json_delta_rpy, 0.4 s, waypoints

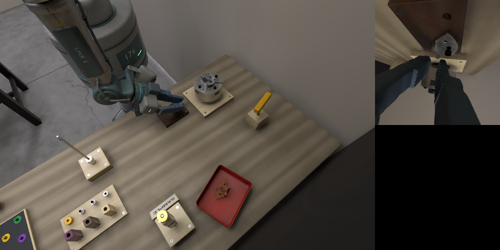R 457 -128 53, 56 56 -61, -66 75 7, 14. Base. Camera 721 -476 621, -29 42 -86, 88 47 -7

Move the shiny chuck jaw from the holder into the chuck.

{"arm": {"position": {"x": 1.3, "y": -1.1, "z": -11.3}, "rotation": {"roll": -0.1, "pitch": 0.0, "yaw": -0.1}}}
